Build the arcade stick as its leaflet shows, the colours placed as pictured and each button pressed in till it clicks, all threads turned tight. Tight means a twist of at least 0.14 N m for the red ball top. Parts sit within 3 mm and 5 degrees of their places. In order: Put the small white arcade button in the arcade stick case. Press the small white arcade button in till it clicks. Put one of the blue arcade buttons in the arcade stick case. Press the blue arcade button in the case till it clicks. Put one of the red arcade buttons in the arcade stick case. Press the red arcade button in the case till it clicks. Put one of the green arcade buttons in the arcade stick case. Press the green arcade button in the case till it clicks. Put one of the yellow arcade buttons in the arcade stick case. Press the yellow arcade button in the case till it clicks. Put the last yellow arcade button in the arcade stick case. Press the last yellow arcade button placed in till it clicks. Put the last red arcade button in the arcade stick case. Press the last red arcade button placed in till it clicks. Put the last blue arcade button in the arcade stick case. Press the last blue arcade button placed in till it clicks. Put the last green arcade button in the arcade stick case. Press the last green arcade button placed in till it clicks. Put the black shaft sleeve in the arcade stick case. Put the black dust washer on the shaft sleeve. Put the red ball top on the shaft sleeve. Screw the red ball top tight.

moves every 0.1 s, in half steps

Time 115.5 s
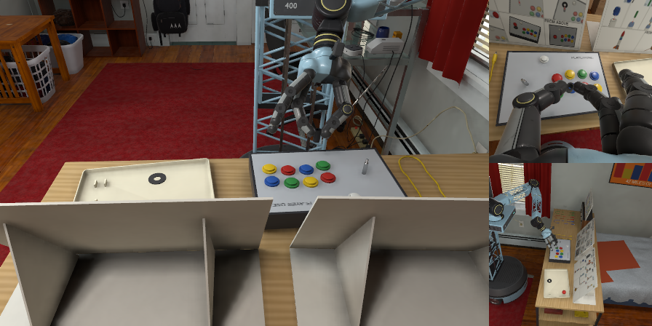C536 R543599419488568428401487504010t500482676i530595676m500515678r470594676e658520500

R604524502502466499500e530512552
R592522501501470497500e527506545
R572518500499478498500e518506536
R545512500499486498500e511502521
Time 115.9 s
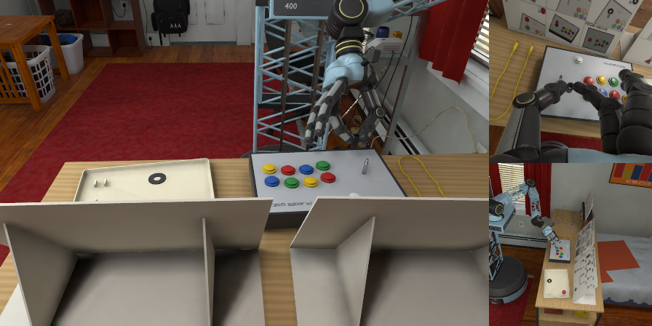C536 R563603419503569427402487484010t500482676i530595676m500515678r470594676e664523511

R518506500
hold
R500502500502498499500
hold
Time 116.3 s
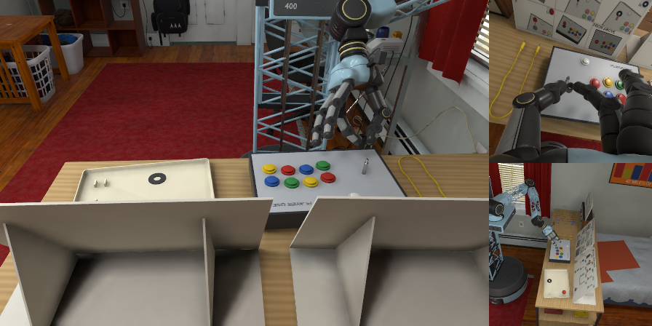C536 R565603419506569428403488481010t500482676i530595676m500515678r470594676e664524511

hold
hold
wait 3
R504502480499500498500
R505502462498500496500
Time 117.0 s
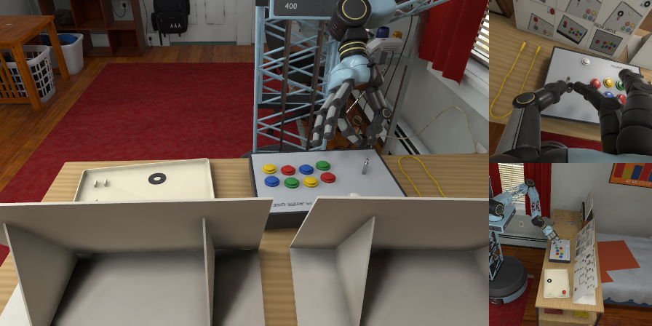C536 R566603418506569428403488480010t500482676i530595676m500515678r470594676e663523511

R505504457498500496500
R504508469498500496500
R504512485
R500516496
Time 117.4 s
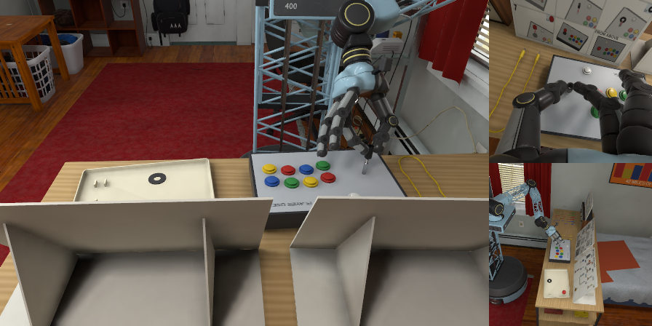C536 R567604411508568427402490480010t500482676i530595676m500515678r470594676e662523507

R498518501
R498518501
R500520500e501514502
R500522500
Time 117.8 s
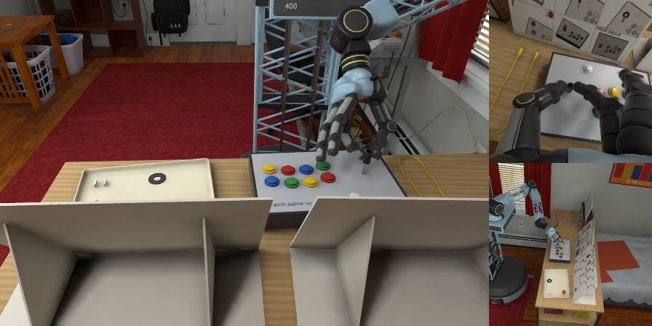C536 R567608411508568427402490481010t500482676i530595676m500515678r470594676e662526507

R500524500
R500524500
R500526500
R498524501
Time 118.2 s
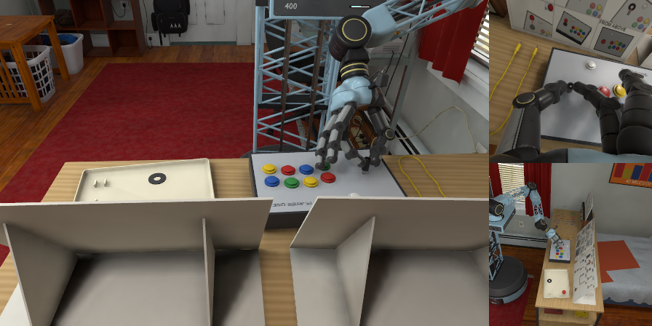C536 R567612411508568427402490480010t500482676i530595676m500515678r470594676e661530506

R498516501
hold
hold
hold
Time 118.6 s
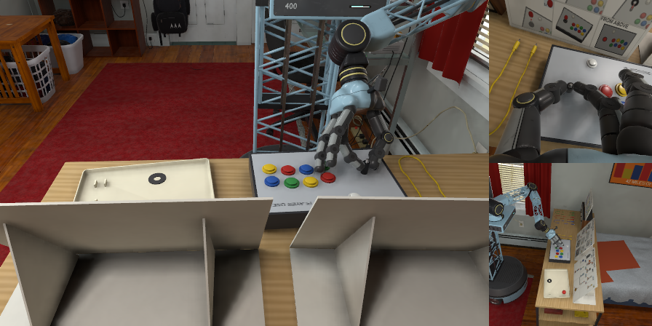C536 R567614411508568427402490481010t500482676i530595676m500515678r470594676e661531506

Rt500503499m500495498
R500502500500502500500t500501500m500499500
Rt500499500m500501500
R500502500500502500500t500499500
Rt500499500m500501500
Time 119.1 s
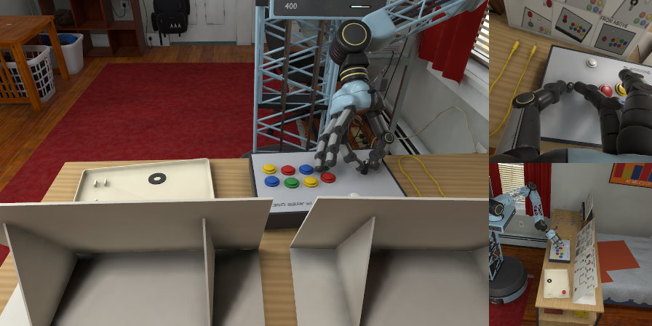C536 R567614411507568427402490482013t500481676i530595676m500516678r470594676e662531507

R500500500500502500500t500498500i500502499m500501500r500502499
R500486500t500494500i500505497m500506500r500506498
R498468501t500492500i500517491m500508500r500517491e503468505
R498462501t500494500i500520488r500520489e503464505
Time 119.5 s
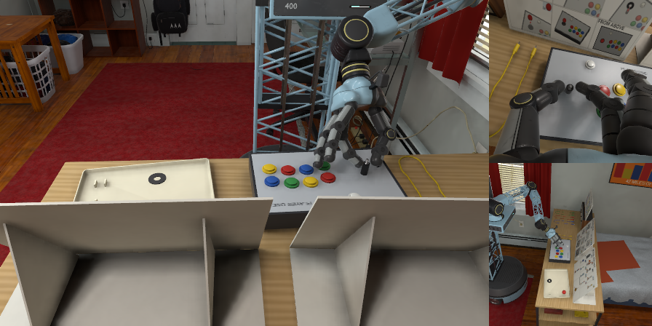C536 R567611411506568427402490483022t500476676i530602673m500521678r470602673e662528507

R500464500t500497500i500516490r500519488e503462505
R502480499i500512491r500513490e499476503
R499494498i500509493r500508493
Ri500507495
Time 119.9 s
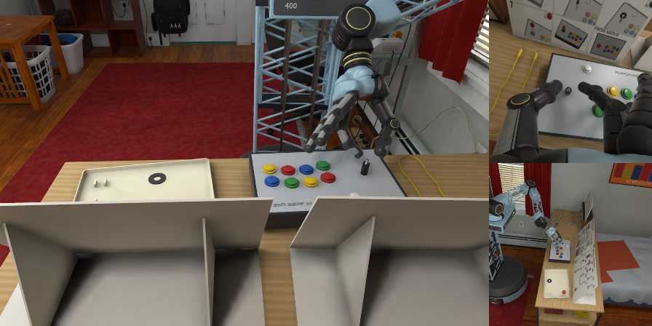C536 R567606411506568427402490483028t500473676i530620660m500525679r470621660e662524508

Ri500504497r500503497
hold
Rr500501499
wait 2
Rt500497501m500503501
Rt500483505m500519504
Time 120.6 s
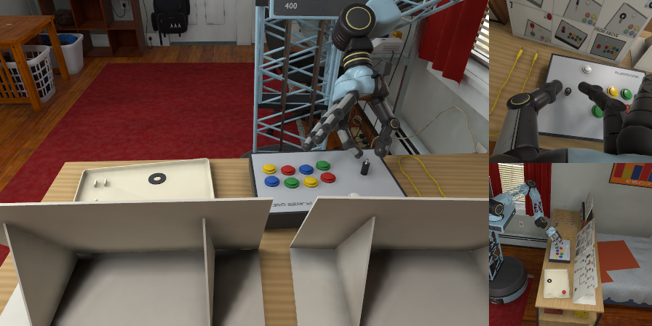C536 R567606411506568427402490482029t500473676i530625657m500525679r470624657e662524508

Rt500457506m500542505
Rt500442500m500550500
Rt500451495m500546495
Rt500471493
